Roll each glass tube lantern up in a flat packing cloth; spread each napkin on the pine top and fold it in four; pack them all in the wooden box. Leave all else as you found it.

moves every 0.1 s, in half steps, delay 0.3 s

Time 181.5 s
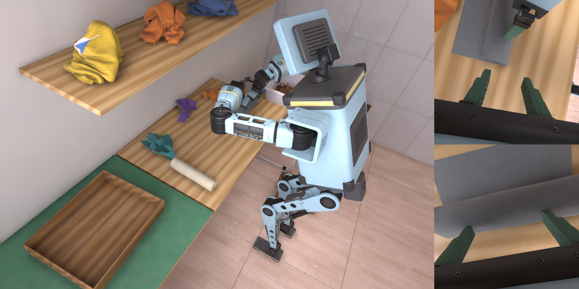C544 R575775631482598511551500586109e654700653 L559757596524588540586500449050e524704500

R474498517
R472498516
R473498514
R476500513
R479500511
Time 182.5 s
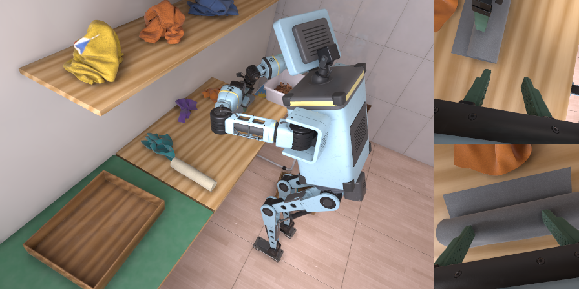C544 R563773638482598511551500586109e645700650 L559757596524588540586500449050e524704500

R499492502
hold
hold
hold
R510498495
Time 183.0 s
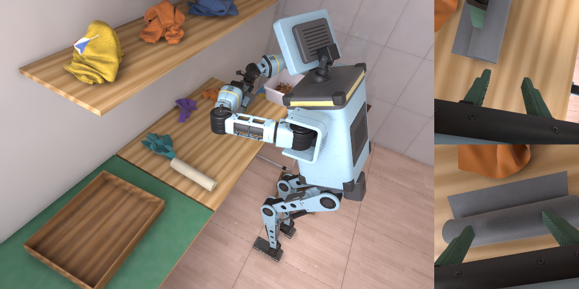C544 R562770639482598511551500586109e645699651 L559757596524588540586500449050e524704500

R522498487
R536502479
R543506475
R534512478
R519518488e512502503
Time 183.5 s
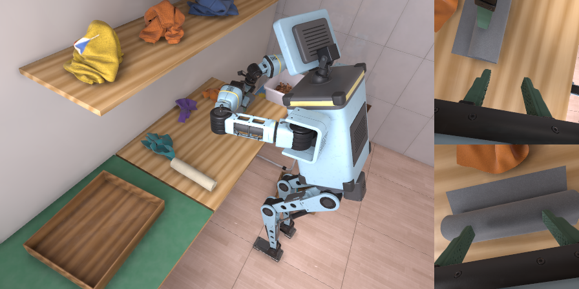C544 R565770637482598511552499586109e647699651 L559757596524588540586500449050e524704500

R504520498e500502500
R492518505e492504498
R486514508
R483508509
R479502511
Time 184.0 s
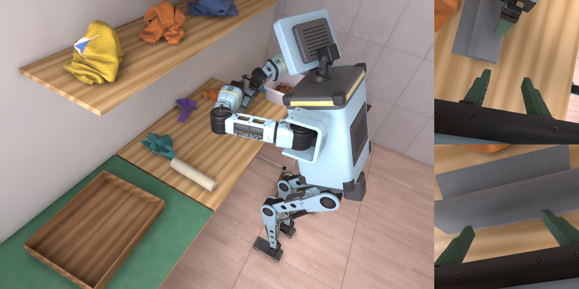C544 R571774633482598511552500586109e651700652 L559758596524588540586500449050e524704500

R477496514
R475498515
R475498515
R475500515
R474500517
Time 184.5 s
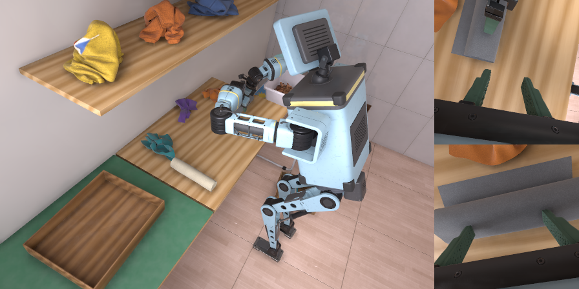C544 R565774637482598511552500586109e646700651 L559757596524588540586500449050e524704500

R475500515
R475500515
R474500517
R475502515
R478502513
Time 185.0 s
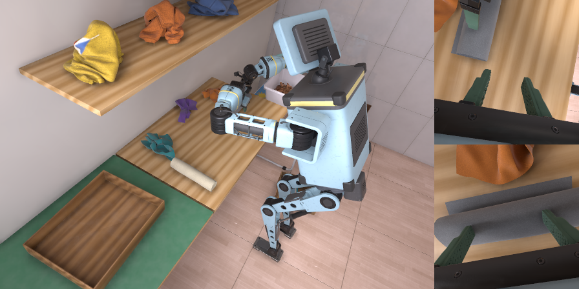C544 R559773641482598511552500586109e642700649 L559757596524588540586500449050e524704500

R485502510
R491496507
R496488502
R497484501
R497486501
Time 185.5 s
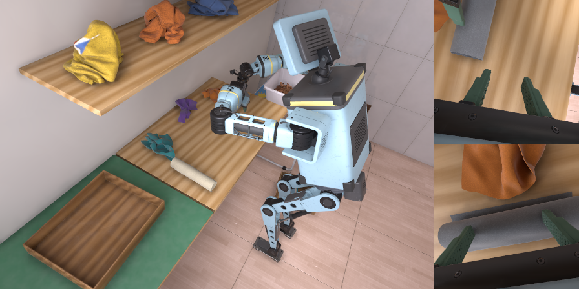C544 R553773644482598511552500586109e638701647 L559757596524588540586500449050e524704500

hold
R500498500
hold
hold
R510498495
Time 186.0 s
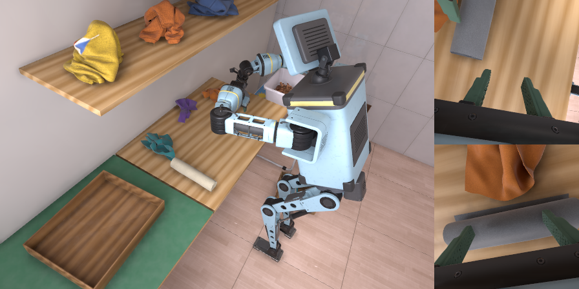C544 R553770644482598511552500586109e637699648 L559757596524588540586500449050e524704500

R522498487
R531500484
R535502481
R524508487
R510516495
R497520501498500499500
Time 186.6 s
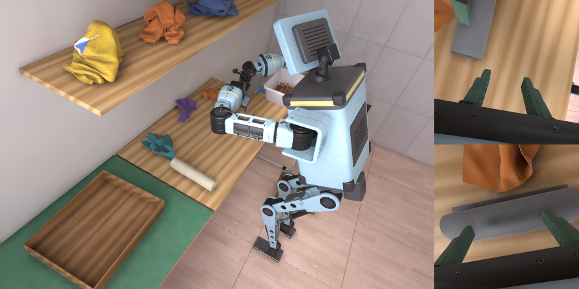C544 R558770641482598511551500586109e641699649 L559757596524588540586500449050e524704500

R491518504
R486510508
R482504510
R477500514
R475500515
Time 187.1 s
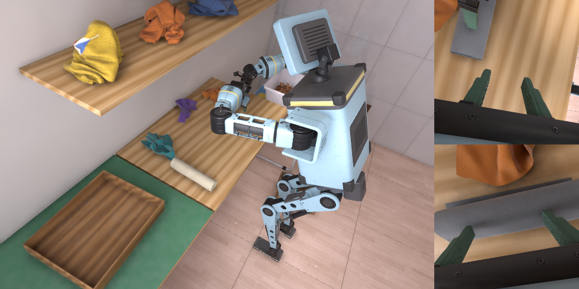C544 R559774641482598511552500586109e642701649 L559757596524588540586500449050e524704500

R473500514
R475500515
R478500513
R485500510
R490494505
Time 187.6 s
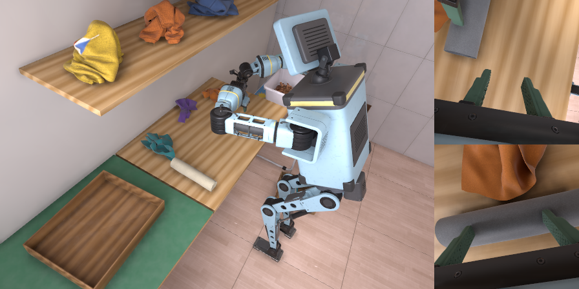C544 R552773644482598511552500586109e637701647 L559757596524588540586500449050e524704500

R496488502
R500484500
R501486498
R500492500
hold
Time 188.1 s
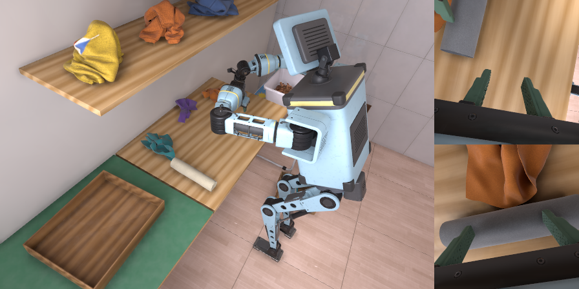C544 R549771646483598511551500586109e634701646 L559757596524588540586500449050e524704500

hold
hold
R492498498500498500493
R484498495498498499475
R470496491498498496500
R459498491499496495468
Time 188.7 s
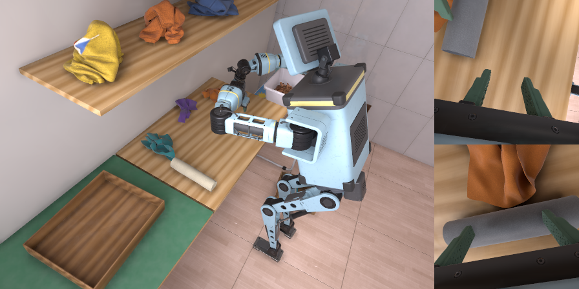C544 R549770646482598511551500586109e635700646 L559757596524588540586500449050e524704500

R449502488498494496500
R449508488498494496477
R454518487499494495500
R459526487499494495491
R468530488498496496500
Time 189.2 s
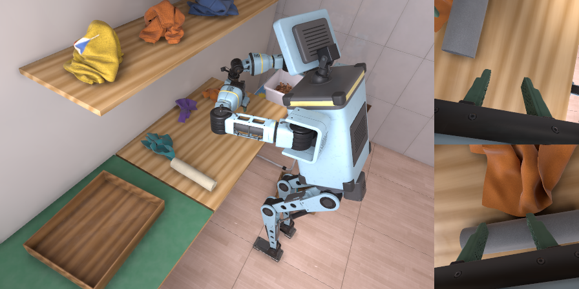C544 R539770644485599508548500588055e625701640 L559757596524588540586500449050e524704500

R476530490498496499497
R483522494500498500500
R490514497
R494506499500500500500
hold
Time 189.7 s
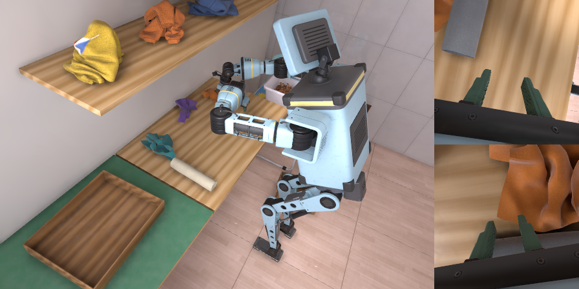C544 R530777641489599505544500590036e612705628 L559757596524588540586500449050e524704500

hold
hold
R499504502
R499508502
R500514500
R501516503
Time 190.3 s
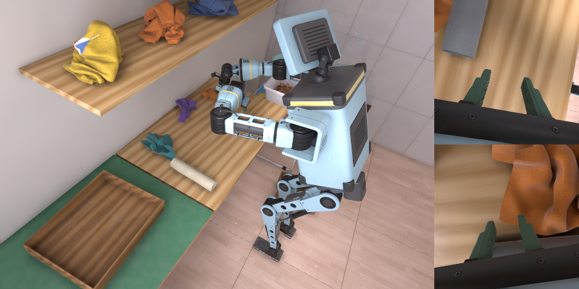C544 R529778640489599505544500590036e610706625 L559757596524588540586500449050e524704500

R501520503
R499520502
R499516502
R499508502
R500504500
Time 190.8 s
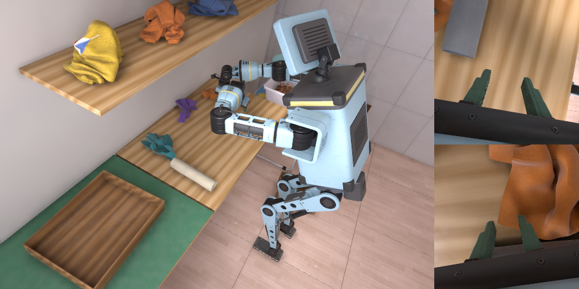C544 R529781641489599505544500590036e609708624 L559757596524588540586500449050e524704500

hold
hold
hold
R500508500
R500514500
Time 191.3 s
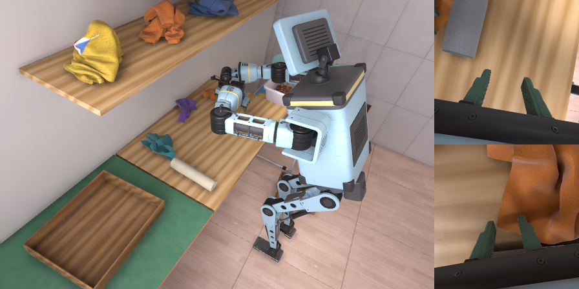C544 R529784641489599505544500590036e608710622 L559757596524588540586500449050e524704500

hold
hold
hold
hold
R501504503500500500494
R504504505500500500488
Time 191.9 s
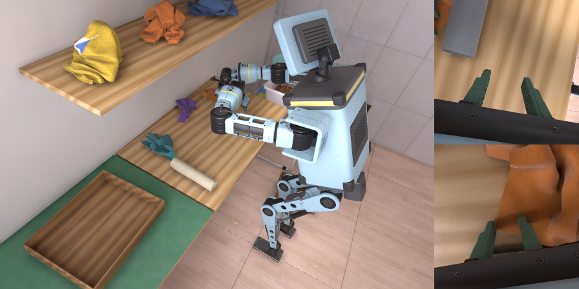C544 R529785641489599506544500590036e608711622 L559757596524588540586500449050e524704500

R503504507
R505504508498500499492
R505504508
R504504505500500500495
R505504508
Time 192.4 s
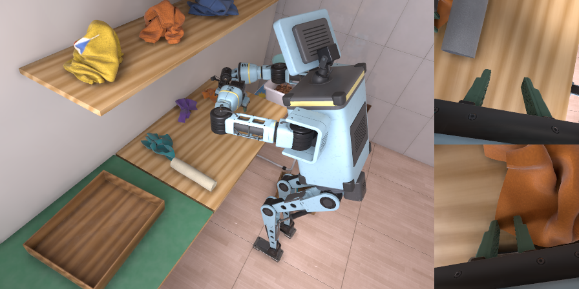C544 R529785642489599506544500590018e608710622 L559757596524588540586500449050e524704500

R505504508500500500494 L500500500
R505504508500500500495
R505504508500500500495
hold
hold
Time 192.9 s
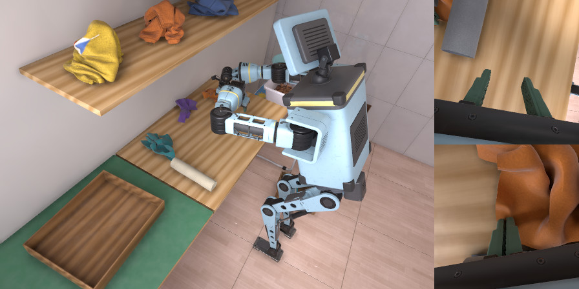C544 R530785644489599506544500590002e609710623 L559757596524588540586500449050e524704500

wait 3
R501500503
R501494503
R496482502502502501500
R493472503501502503500
R493464503502502504500
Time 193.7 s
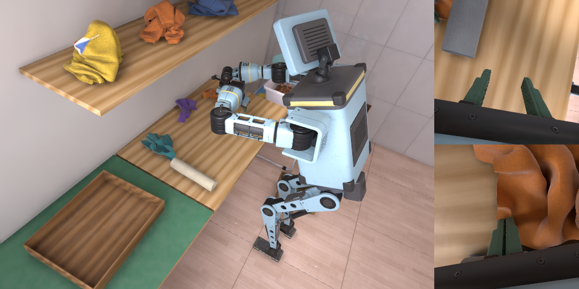C544 R531785645489599506544500590002e609710623 L559757596524588540586500449050e524704500

R492458502502504504500
R493454500501504505500
R493450500501504505500
R492446498503504507500
R492442498503504507500
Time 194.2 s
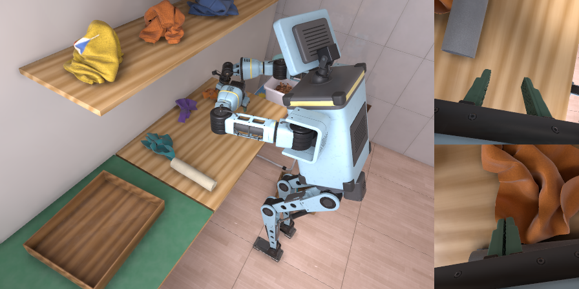C544 R529776645486599508546500589002e610706626 L559757596524588540586500449050e524704500

R493438496503504507500
R493438496505504508500
R493444496505502508500
R495454497502502504500
R495466497501502503500e505474503
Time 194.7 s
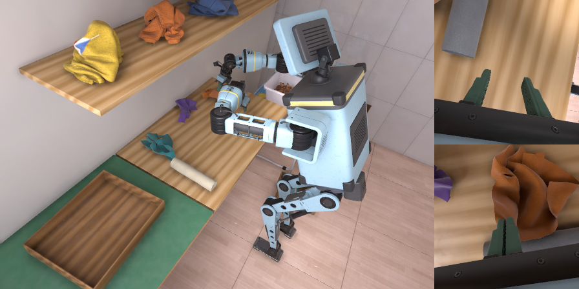C544 R527760645480597511550500587002e614698632 L559757596524588540586500449050e524704500

R496478495501502503500
hold
R500498500
hold
hold
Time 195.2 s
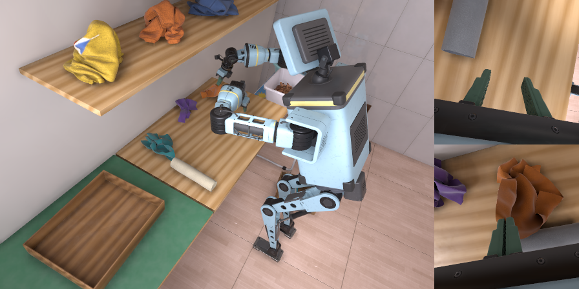C544 R525751644476596514551500586002e615692634 L559757596524588540586500449050e524704500

hold
R500490500502500504500 L497498493501500498500
R500478500505502508500 L491496483504500498500
R499462497509504512500 L485492470507500497500
R498448496511504516500 L481488458510500495500
R497434498514504523500 L475486445512500491500
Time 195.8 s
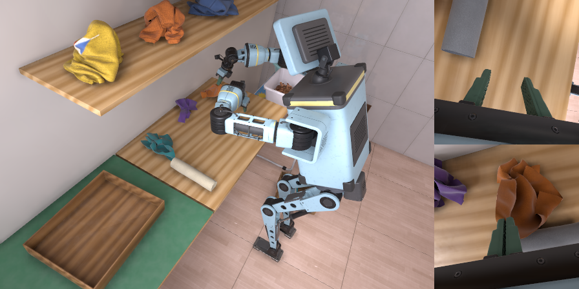C544 R525750644475596515551500586002e616691634 L559757595524588541586500449050e524704499

R495424497517506526500 L472484439514500492500
R496420495517506526500 L471484436514500492500e487502406
R498422492515506525500 L472482439515500490500e494500410
R498428485512508526500 L469484439515500490500
R498434473508510526500 L468486441515500490500
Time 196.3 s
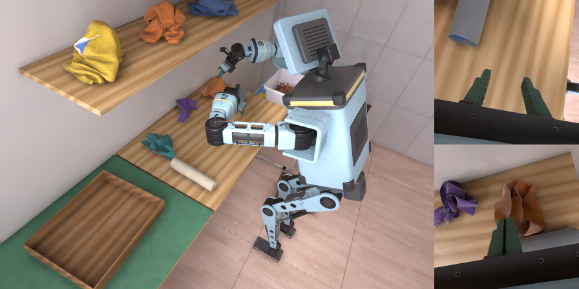C544 R525735643460588527555499583002e623684640 L553754583529582549586500449050e519706481

R501446459500512523500 L470490445513502489500
R503452448494514525500 L472492446512502491500
R502458438491516523500 L471494448514500492500
R503462432489516522500 L470494449514500492500
R506464431488516521500 L470494449514500492500
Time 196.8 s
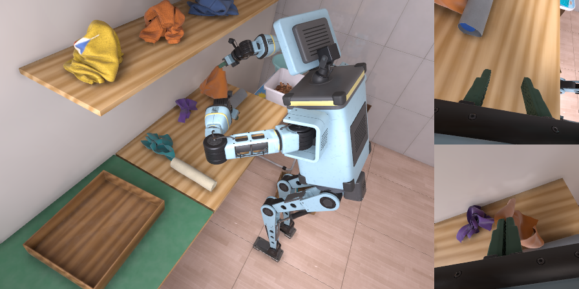C544 R524716637444573538561506579002e628677642 L545750567536572560586500449050e519708457

R509464435486516520500 L472494453514500492500
R515468439483518513500 L476496458511500493500
R522470443480518509500 L478496463509500493500e514496462
R530474450478520501500 L483498471508500495500e510494471
R538476455477522496500 L487498476507500497500
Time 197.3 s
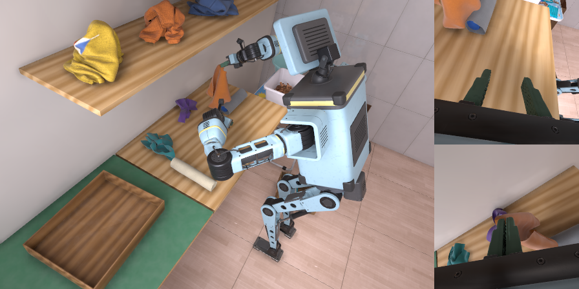C544 R526705619435565540569527567002e626674640 L536748553541561568586501449050e525710439

R542476457475522494500 L487498478505500496500
R543478456474522493500 L489500479505500496500
R543476456475522492500 L488500481505500496500
R543476456475522492500 L487498478505500496500
R541478455475522492500 L489498479505500499500
